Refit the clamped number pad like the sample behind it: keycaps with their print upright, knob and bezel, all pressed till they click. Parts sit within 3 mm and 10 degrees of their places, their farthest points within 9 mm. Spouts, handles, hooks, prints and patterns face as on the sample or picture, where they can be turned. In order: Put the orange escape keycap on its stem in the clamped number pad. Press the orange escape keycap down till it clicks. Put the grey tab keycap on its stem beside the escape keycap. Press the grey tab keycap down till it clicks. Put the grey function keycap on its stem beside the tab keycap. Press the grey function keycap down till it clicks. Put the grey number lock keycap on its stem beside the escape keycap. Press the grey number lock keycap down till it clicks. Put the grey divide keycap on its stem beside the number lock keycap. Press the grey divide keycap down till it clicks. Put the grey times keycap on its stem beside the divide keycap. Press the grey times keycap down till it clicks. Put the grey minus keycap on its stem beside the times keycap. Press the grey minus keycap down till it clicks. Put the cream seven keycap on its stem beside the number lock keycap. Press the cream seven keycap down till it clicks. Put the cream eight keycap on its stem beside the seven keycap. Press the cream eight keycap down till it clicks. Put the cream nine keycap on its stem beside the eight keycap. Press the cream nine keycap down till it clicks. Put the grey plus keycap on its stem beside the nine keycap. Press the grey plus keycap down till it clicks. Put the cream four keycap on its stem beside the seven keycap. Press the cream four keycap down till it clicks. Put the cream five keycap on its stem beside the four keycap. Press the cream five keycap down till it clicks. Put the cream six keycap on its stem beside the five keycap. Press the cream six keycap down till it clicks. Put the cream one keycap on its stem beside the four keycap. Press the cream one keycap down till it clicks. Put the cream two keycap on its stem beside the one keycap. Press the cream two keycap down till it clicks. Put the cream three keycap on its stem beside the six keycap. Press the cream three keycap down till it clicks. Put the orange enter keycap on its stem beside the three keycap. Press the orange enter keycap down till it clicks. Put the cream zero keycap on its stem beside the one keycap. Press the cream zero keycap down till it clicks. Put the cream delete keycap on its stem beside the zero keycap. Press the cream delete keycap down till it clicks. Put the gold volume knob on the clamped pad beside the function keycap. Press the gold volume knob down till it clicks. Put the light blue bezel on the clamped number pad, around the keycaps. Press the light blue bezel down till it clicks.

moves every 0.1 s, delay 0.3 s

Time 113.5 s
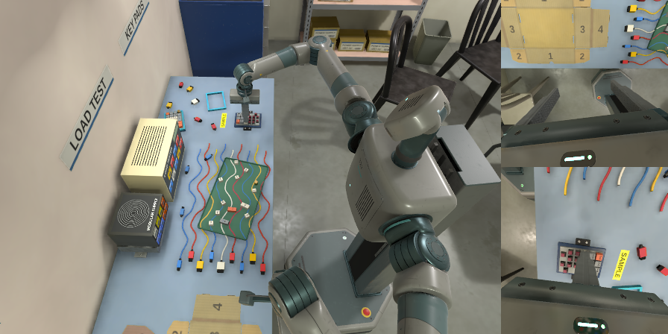C555 R491775512500600500400500505000e570701541 L516717285500600500491500600128e564675220

R501498430500492500500
R500500430500492500500e457514486
R501500430499492500500
R501499429499492500500
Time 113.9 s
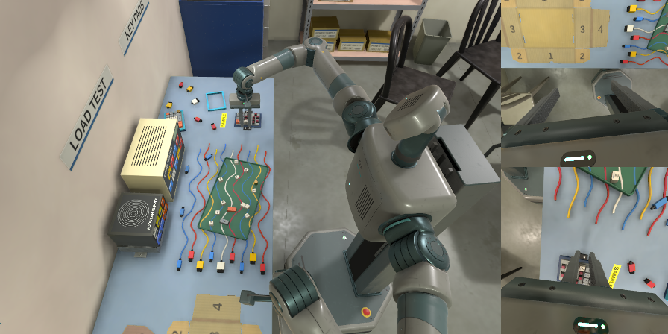C555 R492770497500600500400500499022e564703540 L516717284500600500491500600128e564675220

R502499429499492500500
R501499429500492500500
R501500430500492500500
R501500430500492500500
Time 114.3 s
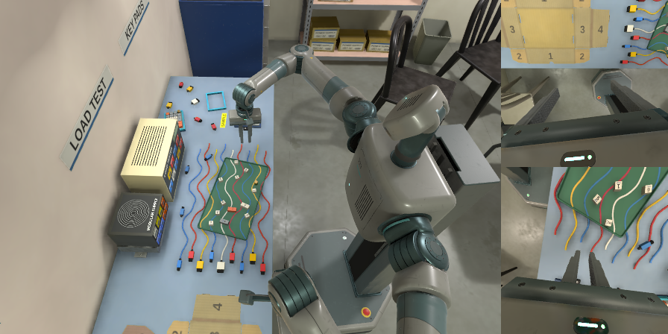C555 R492770473500600500401500490022e550708535 L516717285500600500491500600128e564675220

R501500430499492500500e443514455
R501499430499492500500
R501499429499492500500
R501499430500492500500
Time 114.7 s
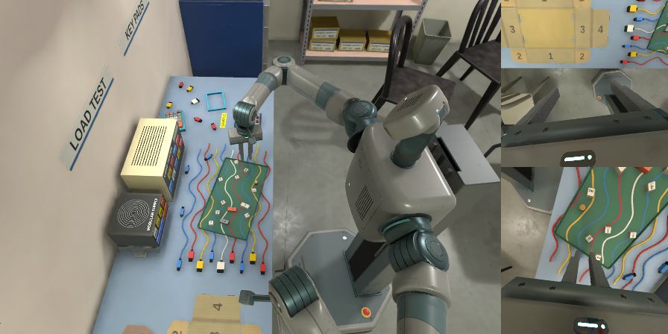C555 R492770449500600501402500480022e531714523 L516717285500600500491500600128e564675220

R501499429500492500500e450503442
R501500430500492500500e453493440
R501500431499492500500e458492438
R501501434499492500500
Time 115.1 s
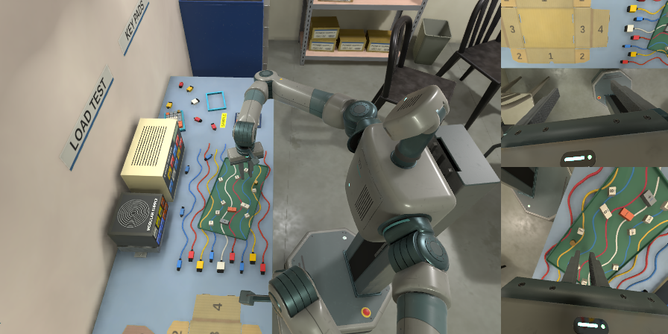C555 R492770426500600501404500471022e513718506 L516717285500600500491500600128e564675220

R501503439499492500500
R501508454499492500500
R501513469499492500500
R501512485
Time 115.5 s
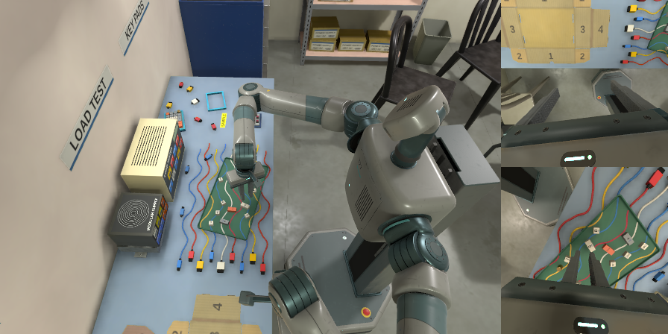C555 R492770402500600501407500462022e498717485 L516717284500600500491500600128e564675220

hold
hold
R501499501500499501500
hold
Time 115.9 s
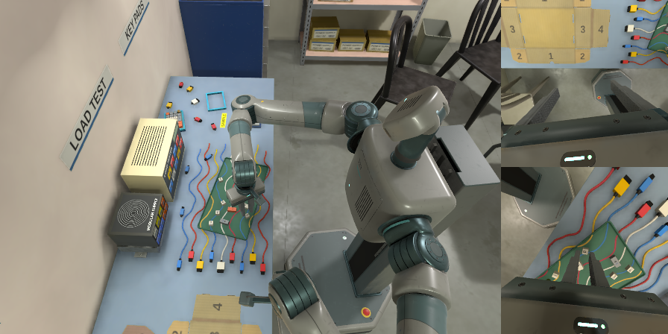C555 R493774389501600500411501454022e493720472 L516717284500600500491500600128e564675220

hold
hold
R501500501
hold
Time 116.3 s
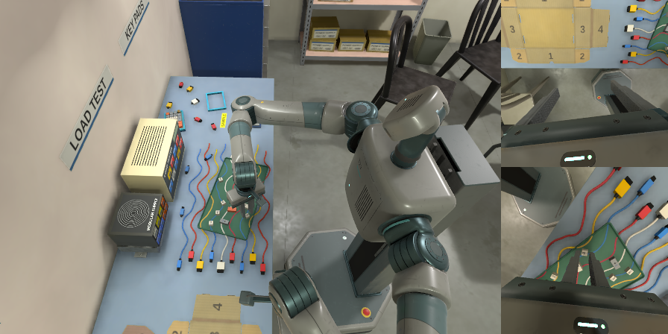C555 R493774389500600500412500453022e493720472 L516717284500600500491500600128e564675220

hold
hold
hold
R501499502
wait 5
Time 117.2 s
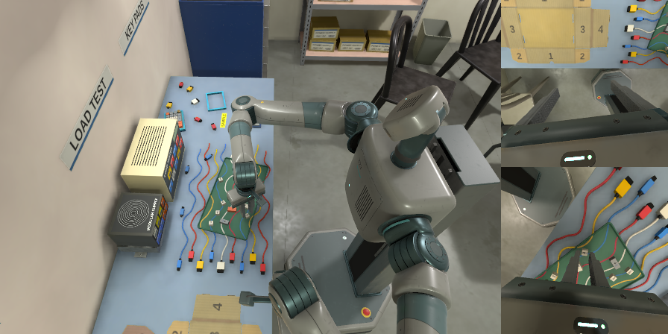C555 R493774389500600500412500453022e493720472 L516717284500600500491500600128e564675220

hold
R501506501499501500500
R500512501
R501515501
R501513501
R501508501
R501504501
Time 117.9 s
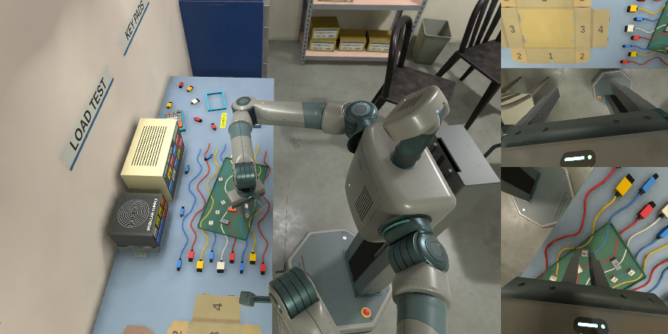C555 R493778389500600500411500454022e494722473 L516717284500600500491500600128e564675220

hold
R501500501500500500491
hold
hold
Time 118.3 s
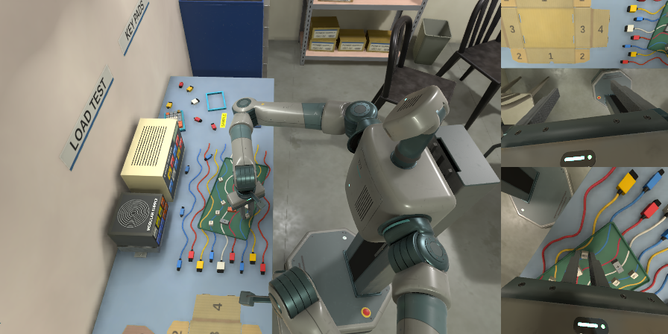C555 R493780389500600500411500454022e495723473 L516717284500600500491500600128e564675220

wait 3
R501492501500497500500
R501483503500493500500
R501475514500486500500
R501472529500481500500
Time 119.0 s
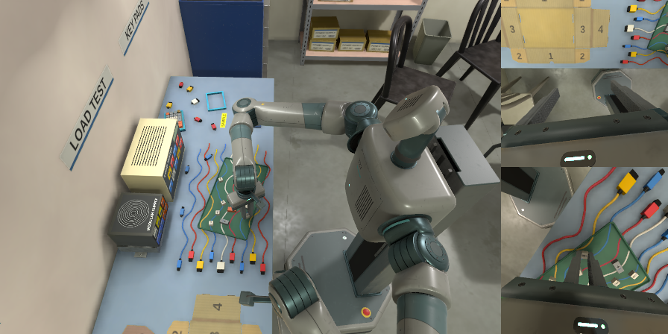C555 R493780389500600500411500454016e495723473 L516717284500600500491500600128e564675220

R501478546500477500500
R501487560500476500500
R501495568500475500500
R502498570500475500500e540488563
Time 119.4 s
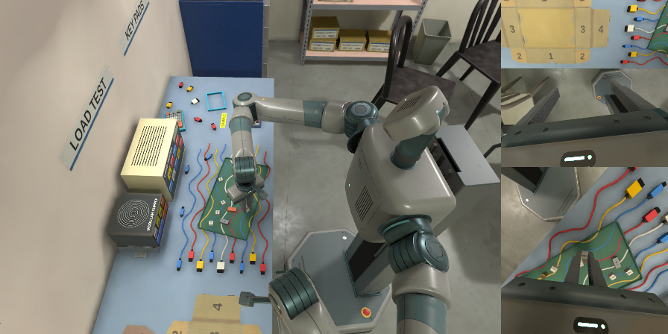C555 R492771396500600500422500437016e496718480 L516717284500600500491500600128e564675220

R502499570500475500500
R502499570501476500500
R502499570501476500500
R502499571501475500500
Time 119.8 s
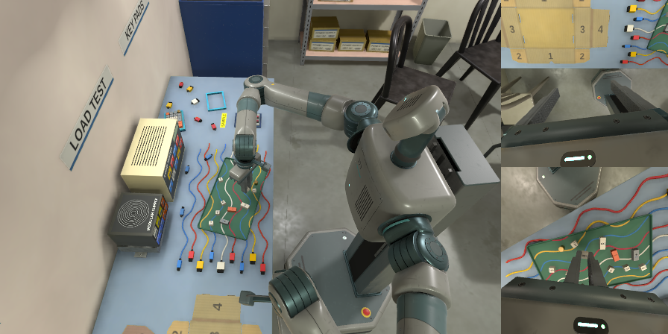C555 R492770416500600499441499420016e505715497 L516717285500600500491500600128e564675220

R501499571500475500500
R501500571500475500500
R501500570500475500500
R502499570501475500500
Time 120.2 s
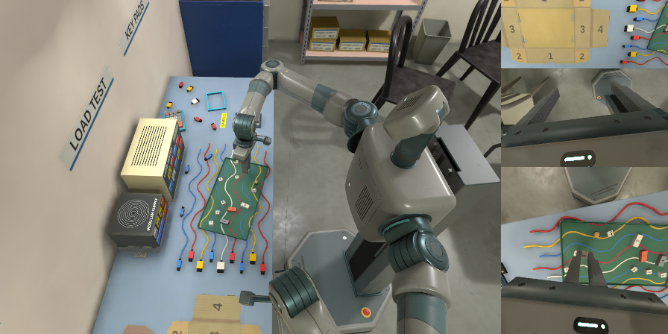C555 R492770443500600500469500405016e526711520 L516717285500600500491500600128e564675220

R502499569501475501500
R502499569501475501500
R502499570500475500500
R501499570500475500500
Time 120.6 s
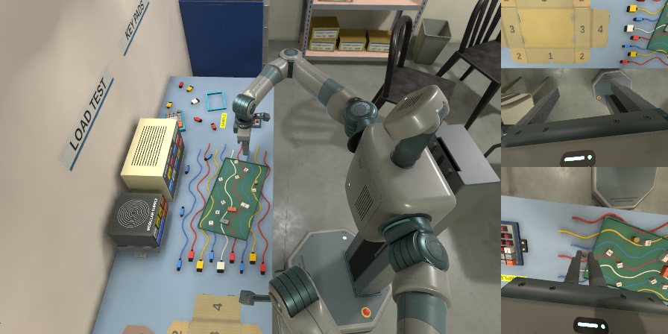C555 R492770466500600500497500400016e545707533 L516717285500600500491500600128e564675220

R501499570500475500500
R502499569501475501500
R502499566501475501500
R502499562501475501500
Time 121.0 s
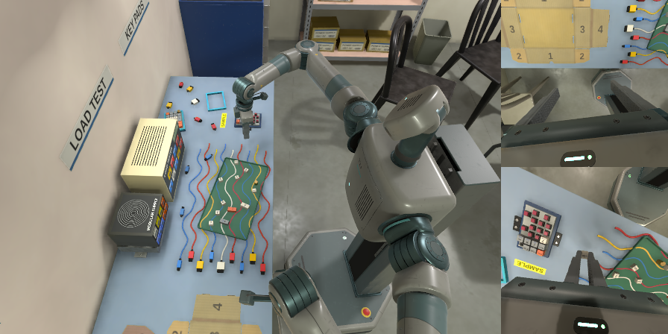C555 R492770490501600499526499403016e561703539 L516717285500600500491500600128e564675220

R501501550501475500500
R501502537501474500500
R501502520501468500500
R501501509501461501500
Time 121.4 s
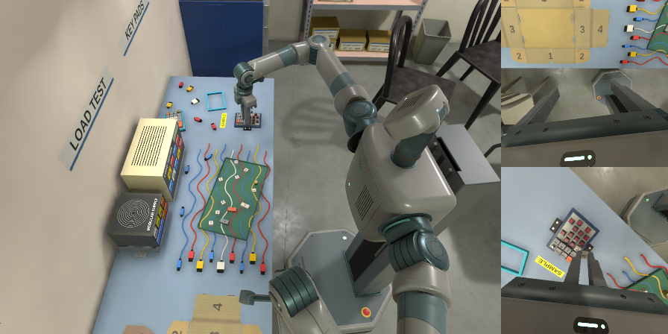C555 R492771511500600499552499415016e571700542 L516717285500600500491500600128e564675220

R501500502500456501500
R501499500500454500500
R501499499500454500500
R501499499500456500500
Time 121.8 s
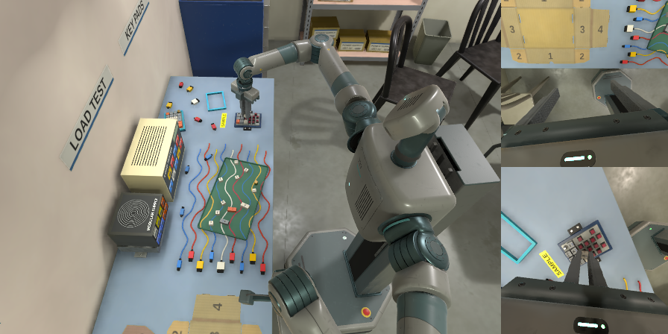C555 R492771516500600500582500443016e573699542 L516717285500600500491500600128e564675220

R501499500500469500500
R501499500500483500500
hold
hold
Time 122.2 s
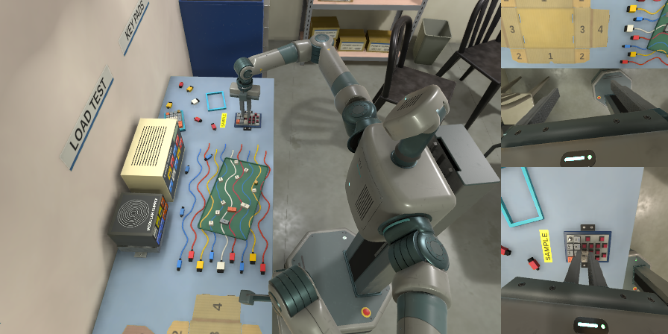C555 R492772516500600500599500485016e573699542 L516717285500600500491500600128e564675220

hold
hold
hold
R501498499
R501498498
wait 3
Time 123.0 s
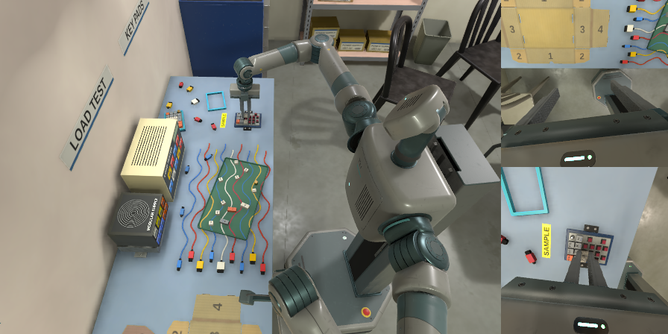C555 R492772516500600500600500495016e573699542 L516717285500600500491500600128e564675220

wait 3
R501503499
R501508498
R501510498
R501509499500500500510
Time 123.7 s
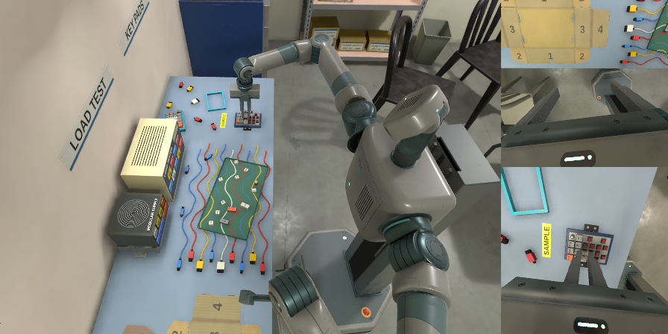C555 R492771516500600500600500495016e573699542 L516717285500600500491500600128e564675220

R501505499500500500504
hold
hold
hold
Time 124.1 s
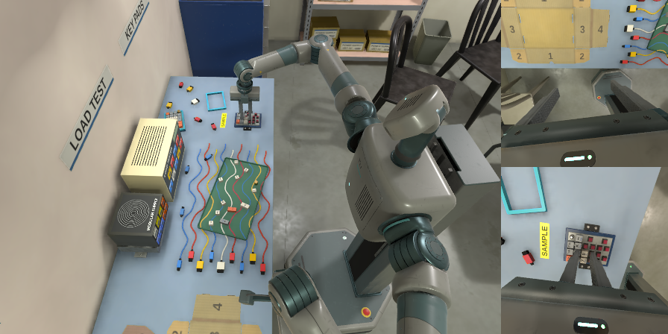C555 R492775516500600500600500494020e572700542 L516717285500600500491500600128e564675220

hold
hold
R501497501
R501495502500500500480
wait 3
